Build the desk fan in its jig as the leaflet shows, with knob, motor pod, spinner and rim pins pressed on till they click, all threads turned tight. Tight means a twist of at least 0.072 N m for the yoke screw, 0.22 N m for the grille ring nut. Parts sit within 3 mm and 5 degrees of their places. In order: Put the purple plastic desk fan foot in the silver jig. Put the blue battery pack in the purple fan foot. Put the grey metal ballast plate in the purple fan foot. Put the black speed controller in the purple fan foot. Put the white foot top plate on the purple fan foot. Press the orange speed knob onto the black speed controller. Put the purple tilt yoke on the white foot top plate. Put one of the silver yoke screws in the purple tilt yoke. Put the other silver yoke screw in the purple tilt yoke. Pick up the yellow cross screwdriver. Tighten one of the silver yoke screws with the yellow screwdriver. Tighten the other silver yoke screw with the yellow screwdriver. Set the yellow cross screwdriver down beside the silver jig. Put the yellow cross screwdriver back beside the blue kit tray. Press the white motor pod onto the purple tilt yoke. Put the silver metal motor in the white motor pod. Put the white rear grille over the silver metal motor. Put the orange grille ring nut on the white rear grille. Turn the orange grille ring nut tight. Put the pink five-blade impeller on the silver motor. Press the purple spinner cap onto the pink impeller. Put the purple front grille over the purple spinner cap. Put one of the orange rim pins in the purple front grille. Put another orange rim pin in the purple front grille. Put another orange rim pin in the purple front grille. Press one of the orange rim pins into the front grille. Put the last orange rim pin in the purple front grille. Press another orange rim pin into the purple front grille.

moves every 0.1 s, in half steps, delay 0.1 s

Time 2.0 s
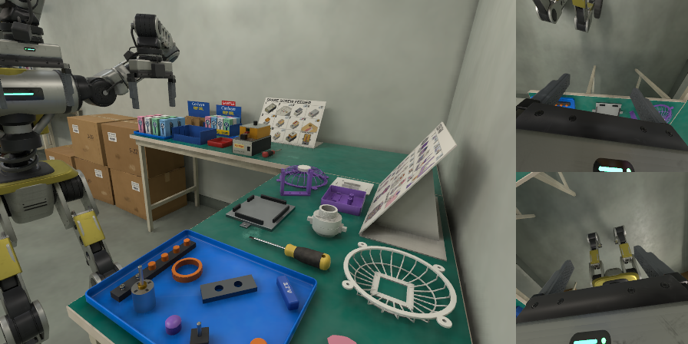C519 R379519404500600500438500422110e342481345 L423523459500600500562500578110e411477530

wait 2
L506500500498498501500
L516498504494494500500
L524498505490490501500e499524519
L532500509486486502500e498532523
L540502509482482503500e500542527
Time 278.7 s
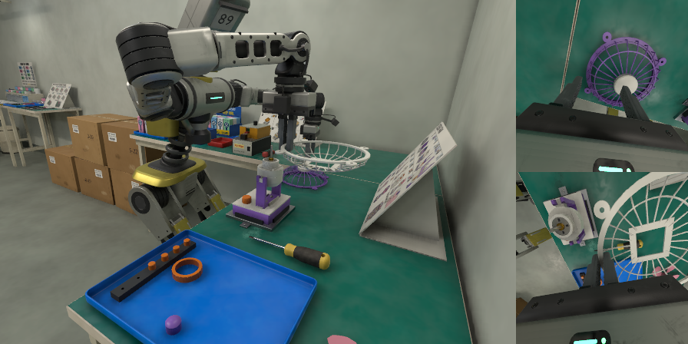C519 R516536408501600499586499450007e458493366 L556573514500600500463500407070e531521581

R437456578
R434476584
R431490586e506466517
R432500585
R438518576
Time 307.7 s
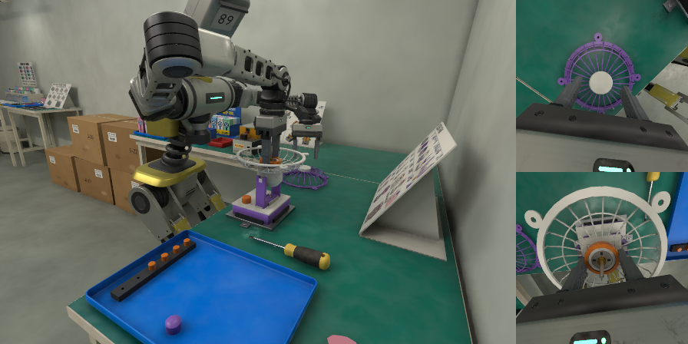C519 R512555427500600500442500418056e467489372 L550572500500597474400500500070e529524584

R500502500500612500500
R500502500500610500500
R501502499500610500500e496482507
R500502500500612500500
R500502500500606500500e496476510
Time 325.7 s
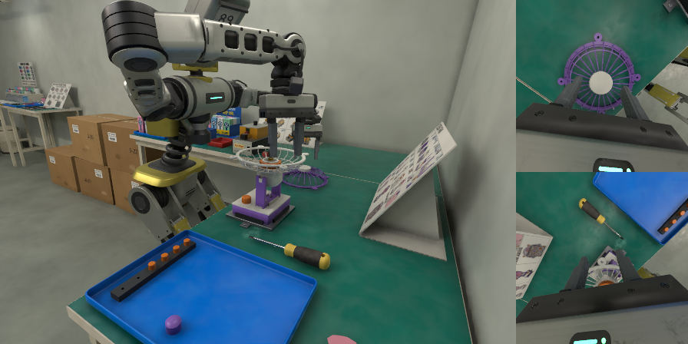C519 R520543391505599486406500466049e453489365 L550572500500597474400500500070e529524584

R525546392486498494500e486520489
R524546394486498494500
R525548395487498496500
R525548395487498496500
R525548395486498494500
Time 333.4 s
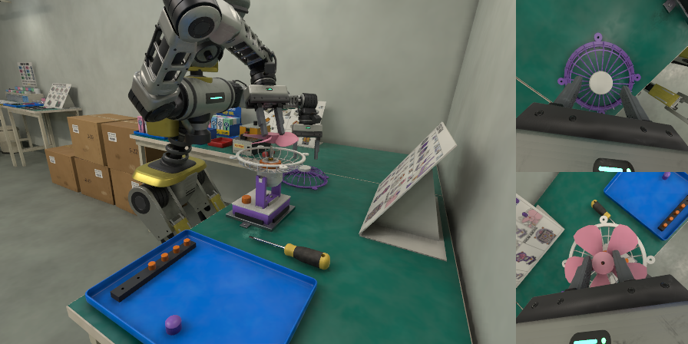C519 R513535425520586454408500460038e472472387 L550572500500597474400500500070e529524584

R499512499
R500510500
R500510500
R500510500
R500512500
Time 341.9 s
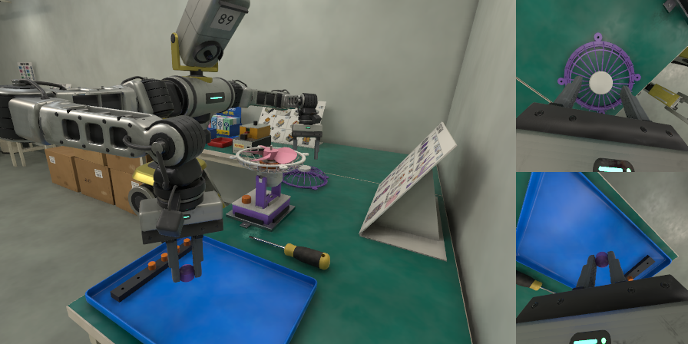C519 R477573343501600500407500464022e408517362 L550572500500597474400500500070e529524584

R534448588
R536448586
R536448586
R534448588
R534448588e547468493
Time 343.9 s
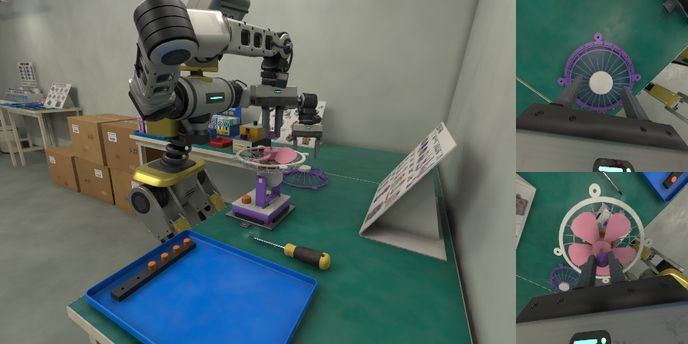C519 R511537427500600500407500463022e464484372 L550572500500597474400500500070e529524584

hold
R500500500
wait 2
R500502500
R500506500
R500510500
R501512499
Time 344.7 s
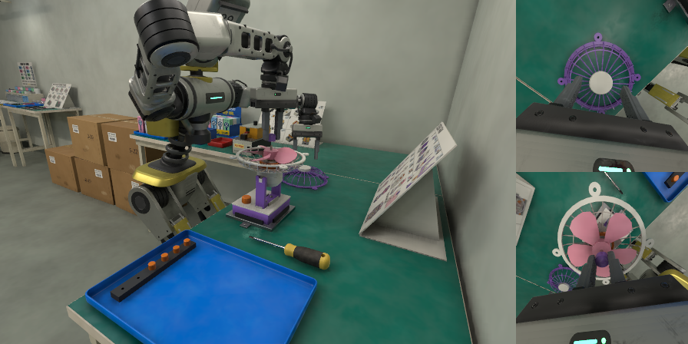C519 R511539427500600500407500463022e464485372 L550572500500597474400500500070e529524584

R503512500
R501510501
R500510500
R499510499
R500510500
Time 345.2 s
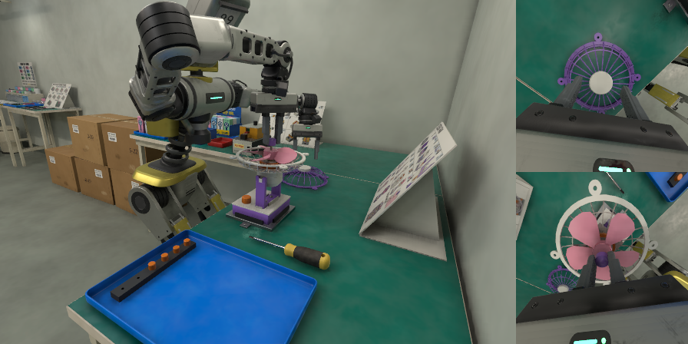C519 R512542427500600500407500463022e465486372 L550572500500597474400500500070e529524584

R500510500
R500512500
R500512500
R500508500
hold
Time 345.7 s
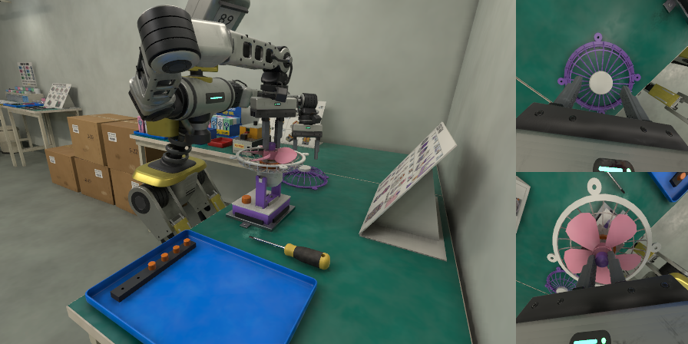C519 R512544427500600500407500463022e465487371 L550572500500597474400500500070e529524584

hold
R500506500
R500508500
R500510500
R500512500
hold
R499510501
hold
R499512501
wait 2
R500506500501500501500
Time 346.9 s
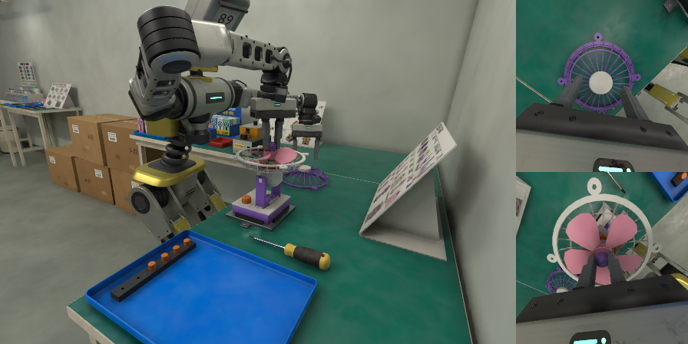C519 R512544427501600500407501463022e465487371 L549572500500597474400500500070e529524584

R500502500501500501510
R499500501
hold
R500500500
hold
hold
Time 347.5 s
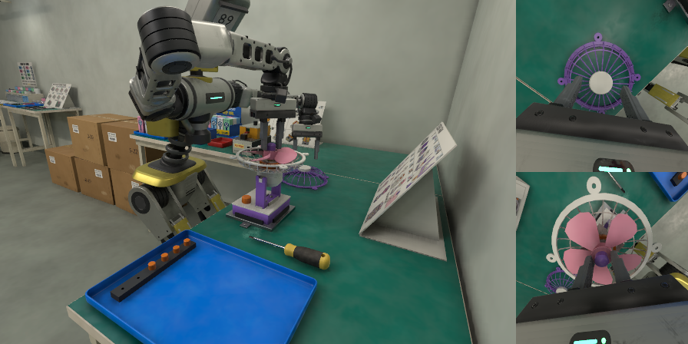C519 R512545427500600501407500463032e465488371 L550572500500597474400500500070e529524584

R500492500 L500520500
R500482500 L499540499
R500468500 L499546499
R499460499500498500500 L500538500
R489456489500490500500 L499526501
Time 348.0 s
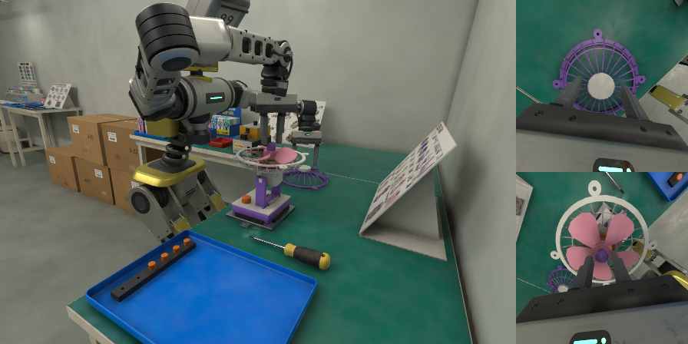C519 R511539427500600501407500463032e464486372 L549580500500597474400500500070e529527583

R477460477500480500494 L500516500500500500460
R467476468500472500500 L500508500500500500460
R463494463500466500500 L500504500500500500460
R460506460500464500500 L499504501500500500490
R459512459500462500500 L499504501500500500490
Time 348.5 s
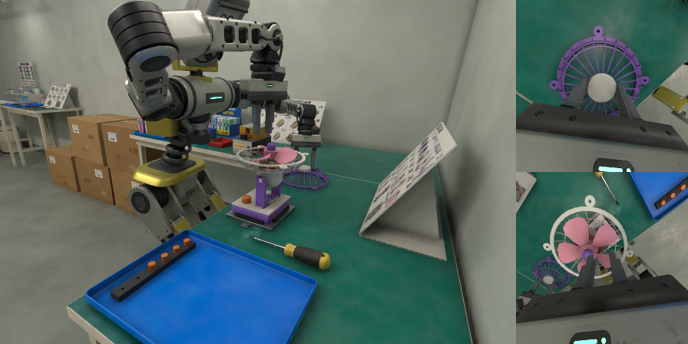C519 R503534418500600501420501440026e454489366 L550582500500597474400500500051e528527584

R459514459500462500500 L499504501500500500490
R459518459499464501500
R459520459499464501500e443528480
R459520459500462500500e439528485
R460520460500462500500
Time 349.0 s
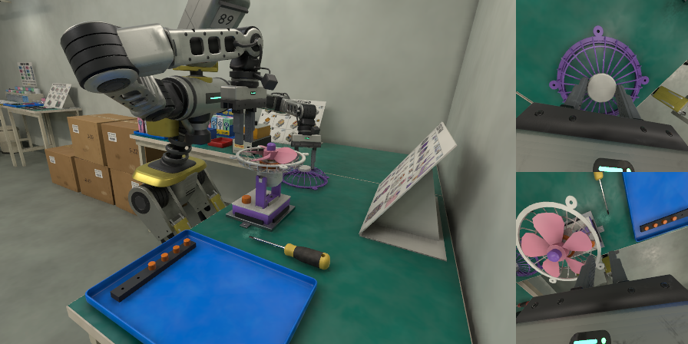C519 R492538408500600501445501416026e439497360 L550582500500597474400500500050e528528584

R460524460499464501500
R460534460497464500500
R459546459499464499500
R459562459500462500500
R459574459500462500500
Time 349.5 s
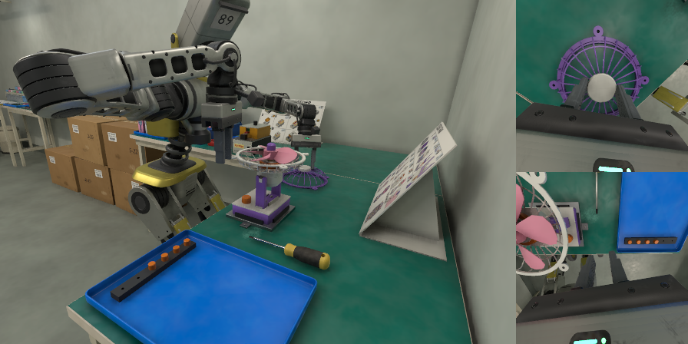C519 R481549397500600501477501403026e421508359 L550582500500596474400500500050e528528584

R457580460499462501500
R457580460499464501500
R460580460500464500500
R460578460499464499500
R463570463499466499500
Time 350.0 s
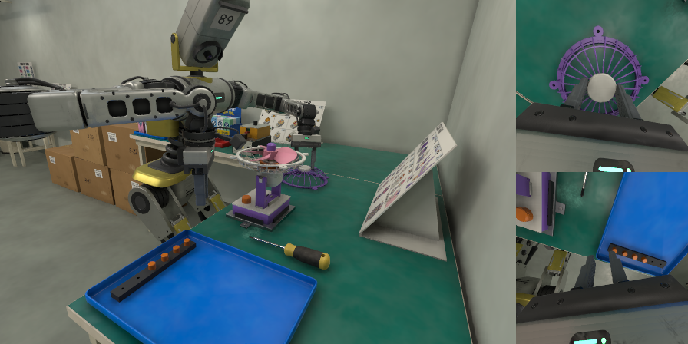C519 R470571386500600500510500401026e401518364 L549582500500596474400500500050e528528584

R470558470500472500500
R480540480500482500500e475514517
R489522489499490499500e483512511
R497508494499494499500
hold
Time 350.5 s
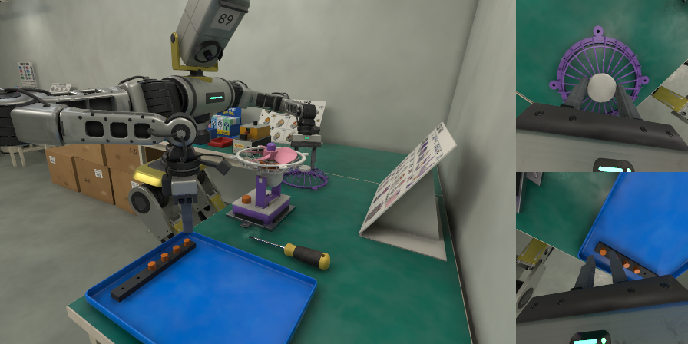C519 R465580381500600500526500403026e394520368 L549582500500597474400500500050e528527584

R500500500
hold
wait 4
R503500500
hold
hold
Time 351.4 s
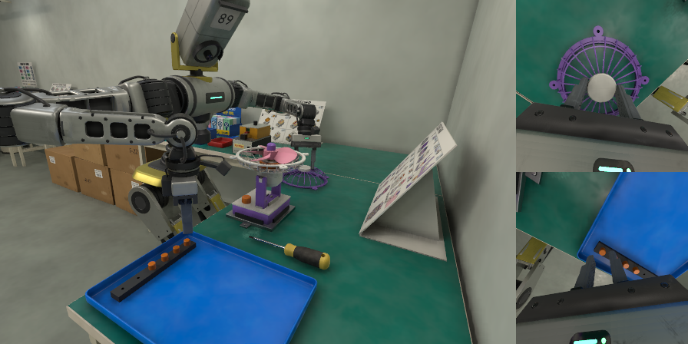C519 R465580381500600500526500403026e394520368 L549582500500597474400500500050e528527584

hold
L500492500
L499476499
L494444486
L489418475
L482406462
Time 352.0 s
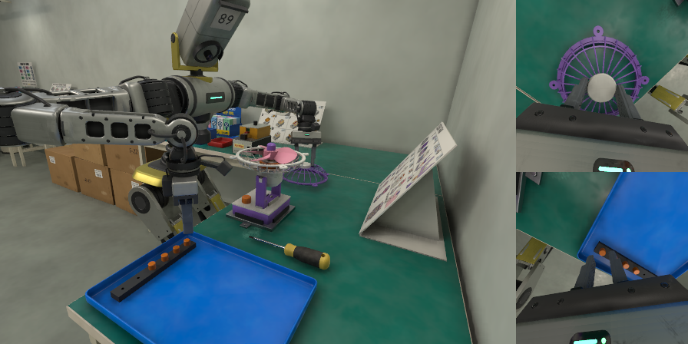C519 R465580381500600500526500403026e394520368 L549574499500597474400500500050e531525582

L476406453
L474406449
L476404448e539460441
Re500500500 L476404448e535452436
L474406446
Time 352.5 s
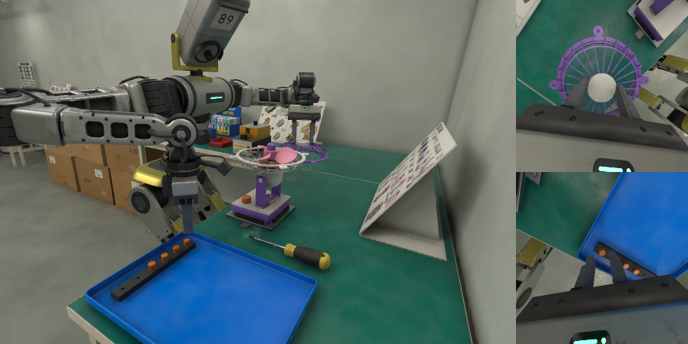C519 R465581381500600500526500403026e394521368 L542549486500597474400500500050e540516567

L472410443
L469416438
L463432424
L457448412
L455462407
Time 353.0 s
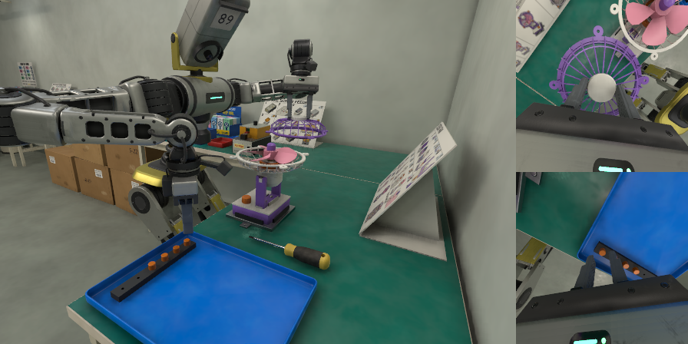C519 R465580381500600500526500403026e394520368 L533527469500597474400500500050e546503544

L453468405
L452478404
L452488401
L450496400
L452502401
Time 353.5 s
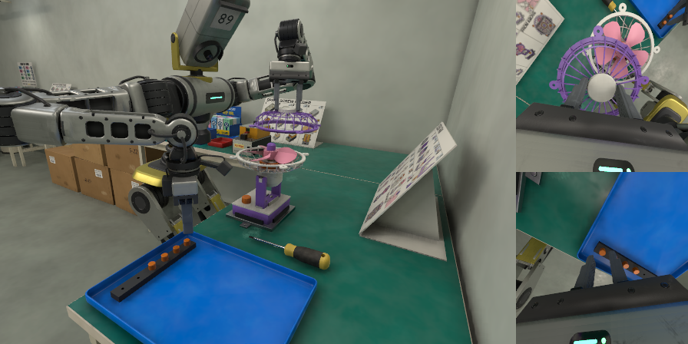C519 R465580381500600500526500403026e394520368 L521521443500597475400500500050e542495517

L457516415
L467534431
L482550462
L494554486
L500542500
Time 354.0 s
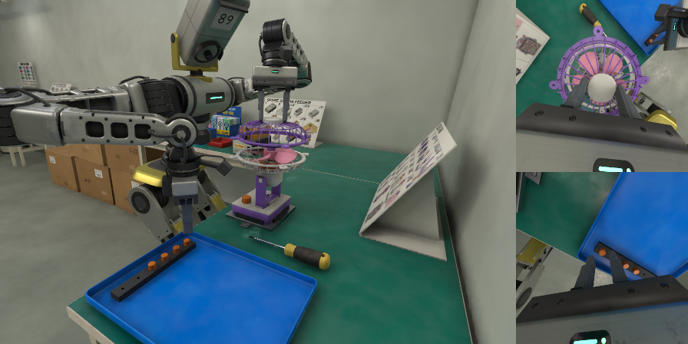C519 R465580381500600500526500403026e394520368 L511529425500597474400500500050e538497504

L501524501
L501510501
hold
hold
hold
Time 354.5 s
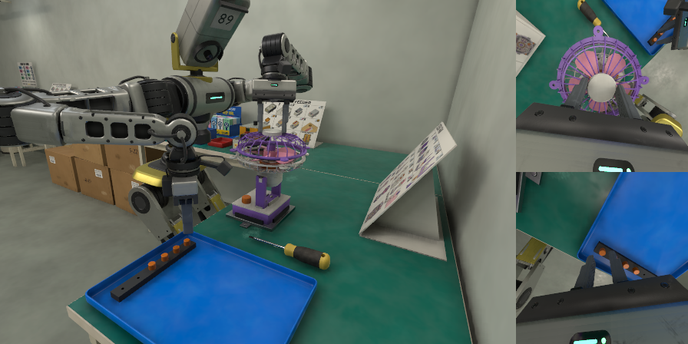C519 R465580381500600500526500403026e394520368 L512534426500597474400500500050e539499504

L500500500
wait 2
L499502501
L499506501
L500510503
L500510503
L500510503
L499510501
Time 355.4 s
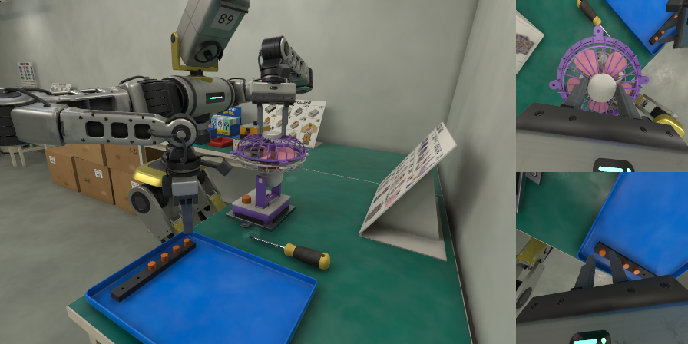C519 R465580381500600500526500403026e394520368 L512536426500597474400500500050e539500505

L500510500
L500510500
L500508500
hold
hold
L500500500
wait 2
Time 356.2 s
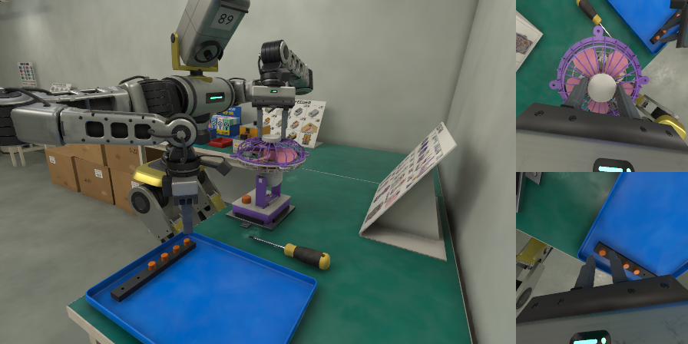C519 R465580381500600500526500403026e394520368 L512537426500597474400500500050e539501505

hold
L500500500500500500510
hold
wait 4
L500490500
L500478500
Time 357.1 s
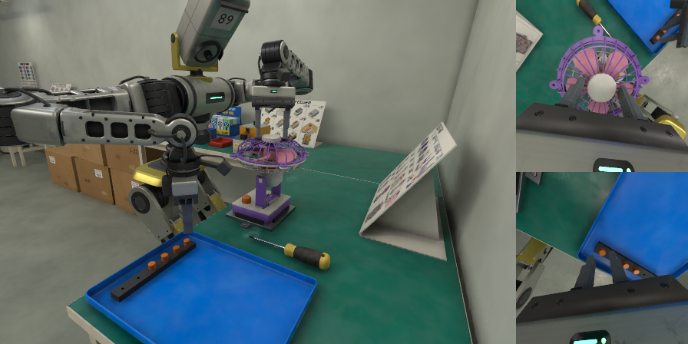C519 R465580381500600500526500403026e394520368 L512537426500597474400500500060e539501505

L500470500
L500472500
L500478500
L499486499
L499494499
